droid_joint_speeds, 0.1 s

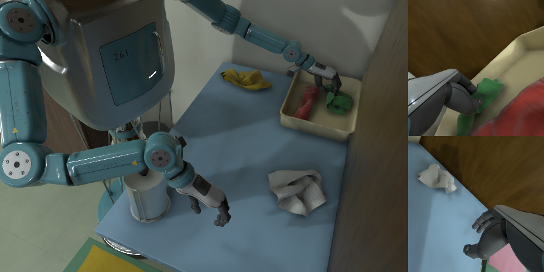R joints 44 34 -52 99 30 -67 36, 531 -160 902, 0 0 -100, 97 25 0, 41, tips 15 19 124, 21 75 125, 4 75 125. L joints 17 47 -9 60 58 -15 -8, 539 588 843, 39 10 -92, -89 -24 -40, 0, tips 16 -44 121, 19 -58 124, 4 -57 124. Torso joints 367. Base. Camera 791 -495 1582, -45 55 -70, 77 63 0

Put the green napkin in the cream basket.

[0.00, 0.00, 0.00, 0.00, 0.00, 0.00, 0.00, 0.57, 0.000, 0.000, 0.000, 0.000, 0.000, 0.000, 0.000, 0.000, 0.000, -0.05, -0.01, -0.07, -0.04, 0.11, 0.12, -0.07, 1.00, 0.000, 0.000, 0.000, 0.000, 0.000, 0.000, 0.000, 0.000, 0.000, 0.000, 0.000, 0.000, 0.00]
